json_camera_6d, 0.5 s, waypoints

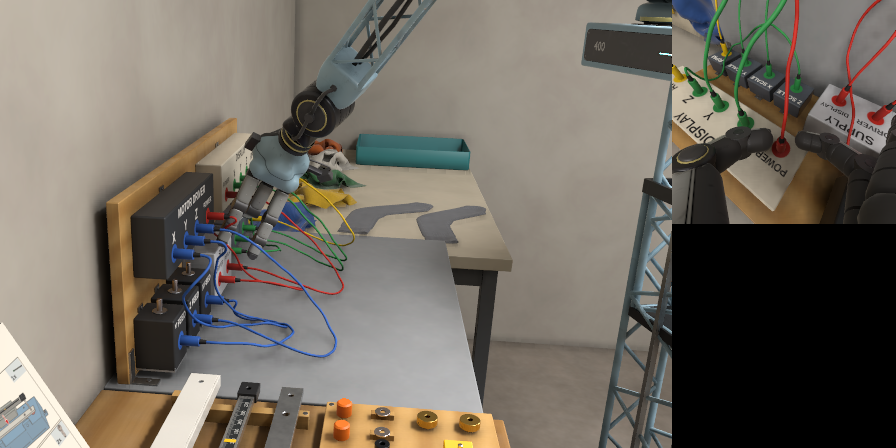R -168 -51 1317, -53 51 68, -8 77 -64, 24, tips 0 -25 158, 30 125 157, 0 23 160, -30 127 155. Base. Camera 529, 4 -95 -30
{"arm": {"position": [-0.168, -0.051, 1.317], "rotation": [0.841, 0.397, 0.368, -0.083, 0.765, -0.638], "gripper": 0.024, "thumb": [0.000, -0.025, 0.158], "index": [0.030, 0.125, 0.157], "middle": [0.000, 0.023, 0.160], "ring": [-0.030, 0.127, 0.155]}, "base": [0.000, 0.000, 0.000]}

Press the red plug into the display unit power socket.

{"arm": {"position": [-0.106, -0.097, 1.271], "rotation": [0.873, 0.403, 0.275, -0.084, 0.679, -0.729], "gripper": 0.023, "thumb": [0.000, -0.024, 0.158], "index": [0.030, 0.125, 0.157], "middle": [0.000, 0.023, 0.160], "ring": [-0.030, 0.126, 0.156]}, "base": [0.000, 0.000, -0.001]}
